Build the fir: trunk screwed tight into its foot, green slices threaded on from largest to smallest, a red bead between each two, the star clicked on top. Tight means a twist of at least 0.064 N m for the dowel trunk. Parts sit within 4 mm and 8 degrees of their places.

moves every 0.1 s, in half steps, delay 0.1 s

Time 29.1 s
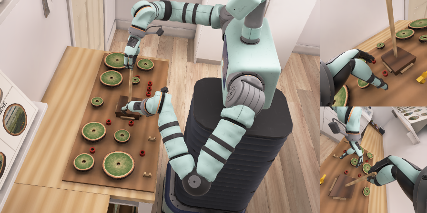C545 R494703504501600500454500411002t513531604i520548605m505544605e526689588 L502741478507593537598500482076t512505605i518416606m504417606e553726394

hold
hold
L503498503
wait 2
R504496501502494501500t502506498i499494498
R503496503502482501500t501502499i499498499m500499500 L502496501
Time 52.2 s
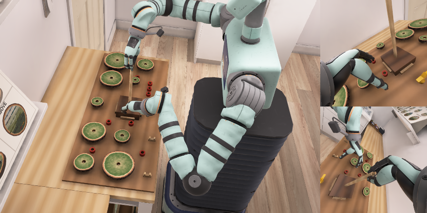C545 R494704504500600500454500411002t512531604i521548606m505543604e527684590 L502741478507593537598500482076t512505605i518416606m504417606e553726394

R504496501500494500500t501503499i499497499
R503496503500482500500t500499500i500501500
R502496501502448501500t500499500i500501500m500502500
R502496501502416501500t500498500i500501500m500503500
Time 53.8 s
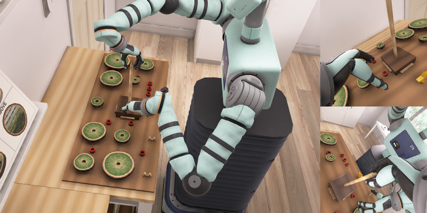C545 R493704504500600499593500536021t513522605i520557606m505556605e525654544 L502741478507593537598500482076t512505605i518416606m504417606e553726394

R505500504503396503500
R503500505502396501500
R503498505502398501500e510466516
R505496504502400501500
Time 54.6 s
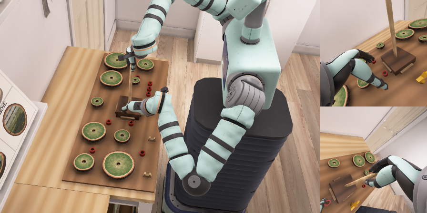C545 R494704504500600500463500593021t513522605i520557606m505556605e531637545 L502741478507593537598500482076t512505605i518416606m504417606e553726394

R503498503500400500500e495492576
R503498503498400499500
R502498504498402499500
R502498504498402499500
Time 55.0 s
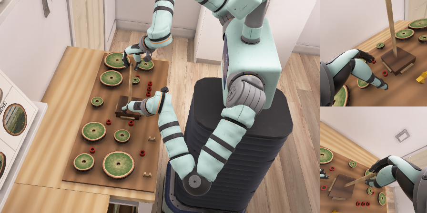C545 R494704504500600501408500540021t513522605i520557606m505556605e531634561 L502741478507593537598500481076t512505605i518416606m504417606e553726394

R502496504498400499500
R502498504497406500500
R502498504497444500500
R499498504498482499500
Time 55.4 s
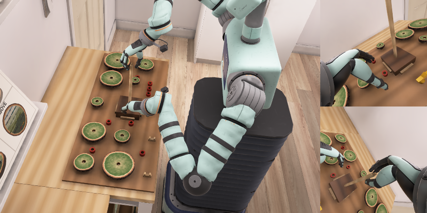C545 R494704504499600500404500471021t513522605i520557606m505556605e532638580 L502741478507593537598500482076t512505605i518416606m504417606e553726394

hold
hold
R503498500500504500500t500504500i500496500m500498500
R503498503500508500500t500506500i500494500m500495500
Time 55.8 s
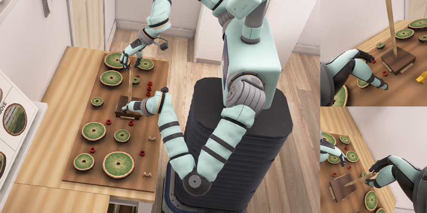C545 R494704504500600500405500467021t513522605i520557606m505556605e532639582 L502741478507593537598500482076t512505605i518416606m504417606e553726394

R503496503500510500500i500494500
R502496501500512500500t500506499i500493499m500495500
R502498501500516500500t500505500i500493500m500495500
R503498500500526500500t500505500i500494500m500495500
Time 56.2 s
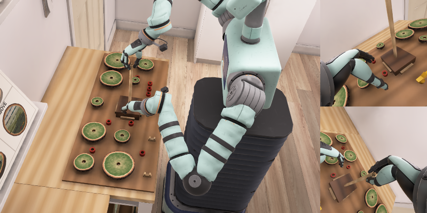C545 R494704504500600500403500476009t513529605i520550606m505551605e532638581 L502741478507593537598500482076t512505605i518416606m504417606e553726394

R503498500500558500500t500499500i500500499m500495500
R502500501500590500500m500495500
R503500500502606501500t501504499i499496499m500499500
R503498500502608501500t501511497i499492499m500499499
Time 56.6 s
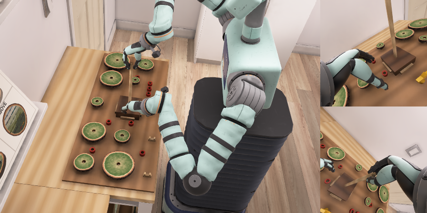C545 R494704504501600500404501527006t512528605i520549605m505545606e531635570 L502741478507593537598500482076t512505605i518416606m504417606e553726394

R503498500502608501500t502517495i498490498m500498498
R502498501502608501500t503519493i498489496m499494496e497520415
R502498501502608501500t505517494
R502498501500608500500i497490496
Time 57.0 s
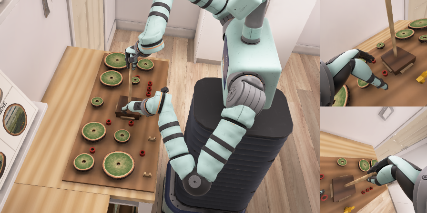C545 R494704504500600500455500589001t510532604i521546606m505545604e531635550 L502741478507593537598500482076t512505605i518416606m504417606e553726394

R502498501500608500500t505515495
R503498503500606500500
R502498504502606501500
R502498504500606500500
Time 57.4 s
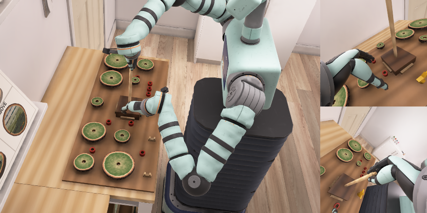C545 R494704504500600500536500593000t509533604i521547606m504544603e530642538 L502741478507593537598500482076t512505605i518416606m504417606e553726395

R503498503500604500500
R502498504500604500500e474550526
R502498504499606502500
R503500505499606502500
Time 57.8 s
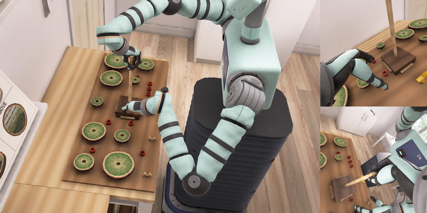C545 R493704504500600500593500538000t509533604i521547606m504544603e527652539 L502741478507593537598500482076t512505605i518416606m504417606e553726395

R505500507500606500500
R505498507498606499500
R503498505497608500500
R503498503497608503500
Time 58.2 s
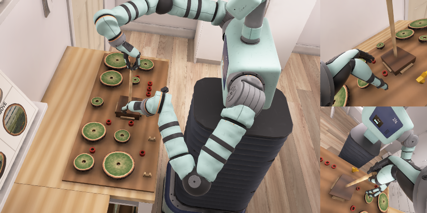C545 R494704504501600502591500459000t508533604i521547606m504544603e521664560 L502741478507593537598500482076t512505605i518416606m504417606e553726394

R503498503497608503500e511576594
R503498503496608502500
R503498503497608503500
R504498501497608503500
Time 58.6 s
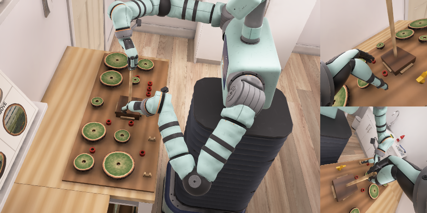C545 R494704505501600502531501405000t508533604i521547606m504544603e523679580 L502741478507593537598500481076t512505605i518416606m504417606e553726394

R504498501497606503500
R504496501497598503500e511516527
R503496500496560505500
R503496500497520503500
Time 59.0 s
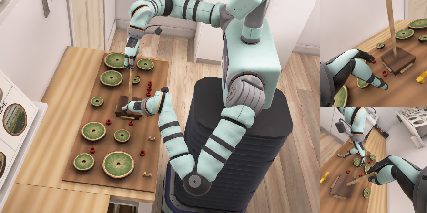C545 R494704505501600500457501410000t508534604i521547606m504544603e527684590 L502741478507593537598500482076t512505605i518416606m504417606e553726394

R503496500
R503496500500500503500t507509497i497492497m500498499
Rt508510497m500497499
Rt508509497
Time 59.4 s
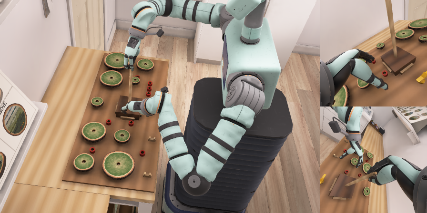C545 R494704504500600500454500411000t508533604i521547606m504544604e527685591 L502741478507593537598500482076t512505605i518416606m504417606e553726394

R502496501500498500500t506507498i498494498m500498499
R503496500500494500500t502503499i499498499m500499499
R503494500500484500500t499500500i500501500m500501500
R503494500500458500500t500499500i500501500m500502500
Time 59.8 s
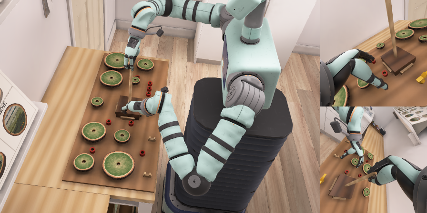C545 R494704504501600500457500410001t508533604i521547606m504545604e527685590 L502741478507593537598500482076t512505605i518416606m504417606e553726394

R503496500502432501500t500498500i500501500m500502500
R503496500499420502500t500498500i500502500m500503500
R502496501499418502500t501494500i500506499m500507500
R502498501500418500500t503492500i499509499m500512501
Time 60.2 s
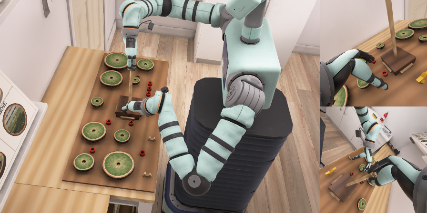C545 R494704504500600500507500400005t508530604i522550606m504547604e525683587 L502741478507593537598500482076t512505605i518416606m504417606e553726394

R503496500500424500500t504493500i499506499m501512501
R503496500500454500500m501505501
R502496501500484500500t502498500i499500500m501500501
hold
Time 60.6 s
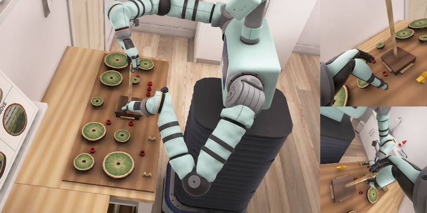C545 R494704504501600500549500413021t511523604i521557605m505558605e522677579 L502741478507593537598500482076t512505605i518416606m504417606e553726394

R503498503m500498500
Rt501500500
hold
R502498501500502500500t501504500i500495500m500495500
R503498503500504500500
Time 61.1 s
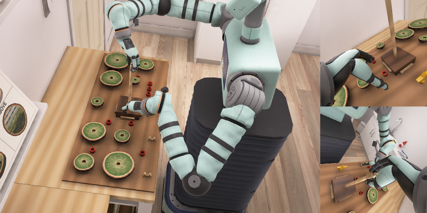C545 R494704504501600500549500413021t512523604i520556605m505556605e522677579 L502741478507593537598500482076t512505605i518416606m504417606e553726394

R503498503500508503500i500494500m500495500
R503496503500510503500t500503500i500494500m500495500
R503496503500514500500t500503500i500494500m500495500
R503498500498518499500i500494500m500495500
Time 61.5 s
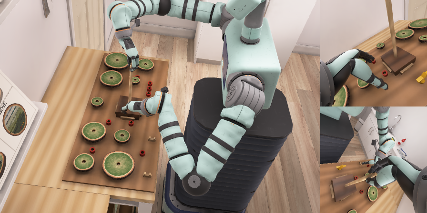C545 R494704504500600500546500411012t513526604i520551606m505551605e523678580 L502741478507593537598500482076t512505605i518416606m504417606e553726394

R503498500500532500500t500503501i500499500m500495500
R503498503500554500500t500501500i499498499m500499499
R503498503500568500500t501508497i499495498m500497498e515528535
R502500504500572500500t502514494i498492497m499494496
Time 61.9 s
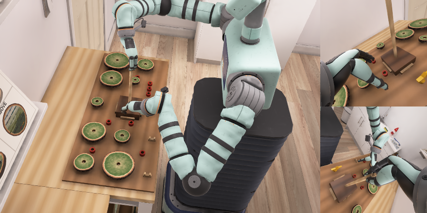C545 R494704504500600500519500402006t513528605i520547606m505547606e524680585 L502741478507593537598500482076t512505605i518416606m504417606e553726394

R503498503500572500500t502516494i498491497m499492496
R504498501499574502500
R503498500497556500500m500492496
R502498501498526499500t505515495m500491496
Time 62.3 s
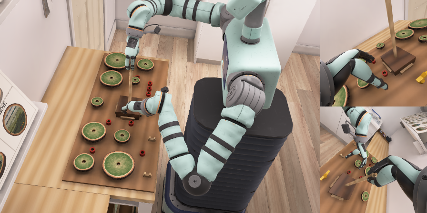C545 R494704504500600501465500406003t510530603i520545605m504547605e527683590 L502741478507593537598500482076t512505605i518416606m504417606e553726394

Rt507515495
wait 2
R503496503t503508498i499496499m500495498
Rt499500500i500499500m500499500
R502494501t500499500i500501500m500501500
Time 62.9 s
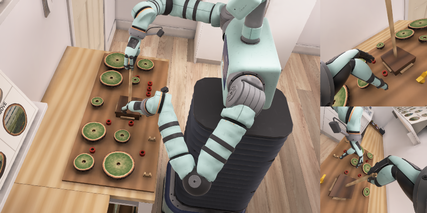C545 R494704504500600500454500411003t510530604i520545605m505548605e527683591 L502741478507593537598500482076t512505605i518416606m504417606e553726394

R502492501t500499500i500502500m500502500
R503482503t501498500i500503500m500502500
R503470503t501498499i500503499m500503499
R503448500t502491500i501512499m500508499
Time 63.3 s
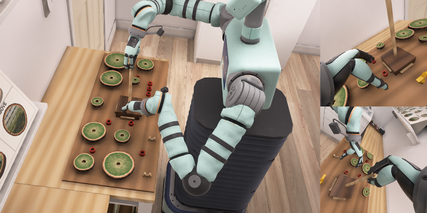C545 R494702504500600500454500411007t509528604i520547606m505550606e527682591 L502741478507593537598500482076t512505605i518416606m504417606e553726394

R503430500t502486501i499518499m500513500
R504422501t502488501m500513500
R502422501i499509500
R502436501t501497500
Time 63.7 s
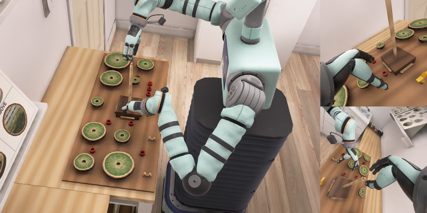C545 R494689504500600500454500411032t511517605i520563605m505561605e526673589 L502741478507593537598500482076t512505605i518416606m504417606e553726394

R504456501t501499500i500500501
R503476503
R502492501
hold
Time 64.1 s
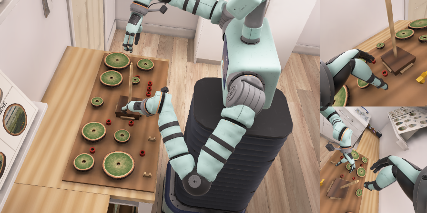C545 R494679504500600500454500411038t512514605i520565606m505565605e525667588 L502741478507593537598500482076t512505605i518416606m504417606e553726394

hold
hold
R504500501
R506504502498494499500
R509510505497488495500e504506511
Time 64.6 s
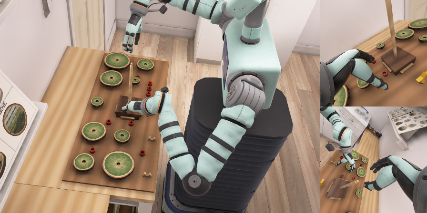C545 R494680504500600500455500411038t512514605i520565606m505565605e525667587 L502741478507593537598500482076t512505605i518416606m504417606e553726394

R512518504493484492500e508502519
R515522504488480490500e510506523
R516524505482476488500e510514526
R515524507476476486500e513512531
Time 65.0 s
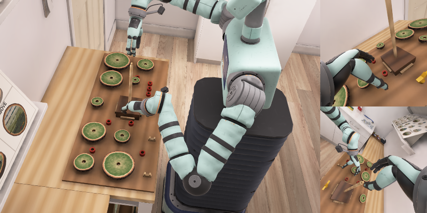C545 R497684504507600493467496406038t512514605i520565606m505565605e527668591 L502741478507593537598500482076t512505605i518416606m504417606e553726394

R512524507469480485500e517512537
R507518508461488484500e521512540
R497514513457498483500e525514543
R484512520453508485500e527514543
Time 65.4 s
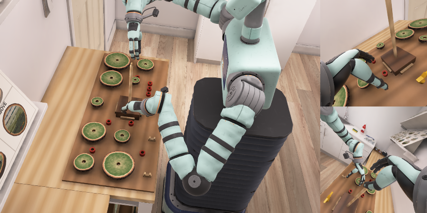C545 R499689505519595474478478405038t512514605i520565606m505565605e531670599 L502741478507593537598500482076t512505605i518416606m504417606e553726394

R463512530450522485500e532514546
R444514544453536485500e533514545
R426526563460550486500e536516544
R412540583469564488500e540512545
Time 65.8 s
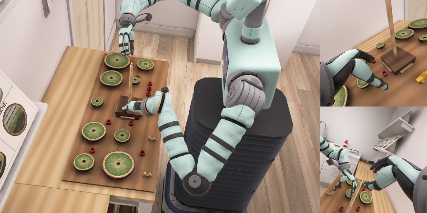C545 R488692512519574436456448427038t512514605i520565606m505565605e538673609 L502741478507593537598500482076t512505605i518416606m504417606e553726394

R407560605480572486500e541510541
R414582629494576482500e541508538
R429598648505578478500e542506537
R453614660514574473500e540504533
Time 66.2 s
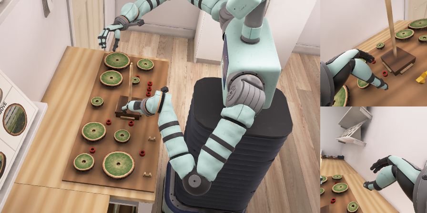C545 R468708537488566426420449468038t512514605i520565606m505565605e547674618 L502741478507593537598500482076t512505605i518416606m504417606e553726394

R479618663521568468500
R506616659526562464500e537500525
R528610646526554462500e531500519
R545598629523542462500e530494517
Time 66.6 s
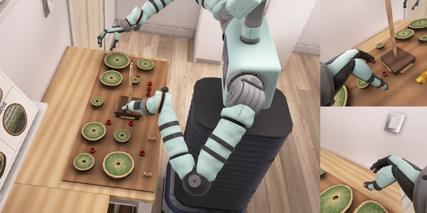C545 R464734574475581448404474507038t512514605i520565606m505565605e556675625 L502741478507593537598500482076t512505605i518416606m504417606e553726394

R553582607520534465500e521498512
R553564584518526471500e518498509
R543546561513518477500e515498507
R530524537508512483500
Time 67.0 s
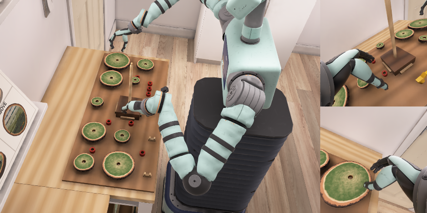C545 R474751595484592463404494526038t512514605i520565606m505565605e562675629 L502741478507593537598500482076t512505605i518416606m504417606e553726394

R517510517505506491500
hold
hold
hold
hold
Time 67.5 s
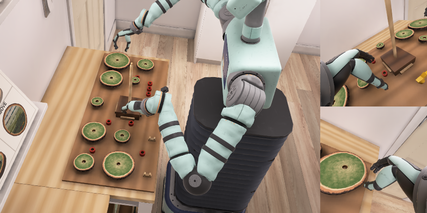C545 R478755600489594467405500531038t512514605i520565606m505565605e564674629 L502741478507593537598500482076t512505605i518416606m504417606e553726395

hold
R501496496
hold
R503496497
R503496497
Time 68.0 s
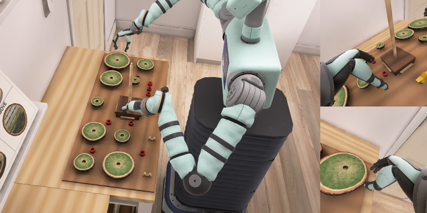C545 R478755600489594467405500531038t512514605i520565606m505565605e563674629 L502741478507593537598500482076t512505605i518416606m504417606e553726394

hold
L502492501t500497500i500504500m500503500
L501478508t500491500i500509500m500509500
L498458519500498500500t500489500i500511500m500511500
L492434529t500495500i500503500m500501500
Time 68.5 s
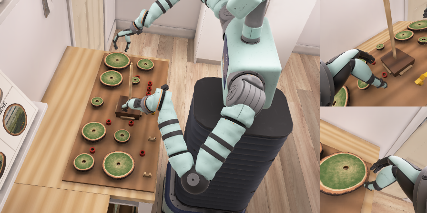C545 R478755600489594467405500531038t512514605i520565606m505565605e563674629 L501738480507593537598500482065t513500605i518422606m504422606e552725395

L490418535t500497500i500502500m500501500
L490410541498498499500t500500499i500502500m500503500
L492406542t500498499e417438546
L490404544499498502500t500498500i500503500
